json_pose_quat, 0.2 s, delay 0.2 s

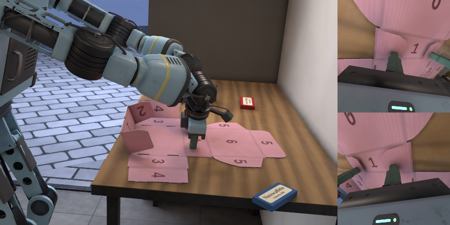R 596 -86 22, -2 35 -94, 2 -93 -35, 0. L 585 71 22, 2 -35 -94, 4 -94 35, 0. Base. Camera 530 -1164 480, -1 95 -32, 100 3 5
{"right": {"position": [0.596, -0.086, 0.022], "rotation": [0.180, -0.984, -0.014, 0.009], "gripper": 0.000}, "left": {"position": [0.585, 0.071, 0.022], "rotation": [0.177, 0.984, 0.021, 0.007], "gripper": 0.000}, "base": [0.000, 0.000, 0.000]}

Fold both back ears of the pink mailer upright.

{"right": {"position": [0.597, -0.101, 0.065], "rotation": [0.175, -0.984, -0.014, 0.011]}, "left": {"position": [0.584, 0.087, 0.064], "rotation": [0.171, 0.985, 0.021, 0.005]}}
